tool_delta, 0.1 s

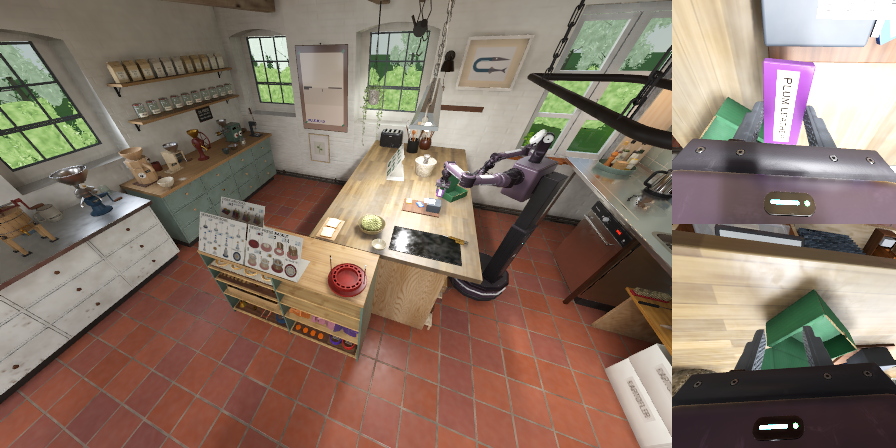R 1282 1110 1924, -50 87 -2, -12 -10 -99, 46. L 919 1102 1750, 7 99 16, -90 -1 43, 49. Base. Camera 1226, -2 64 77, 100 2 0

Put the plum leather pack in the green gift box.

R500500500500500500500 L469475510505499522492
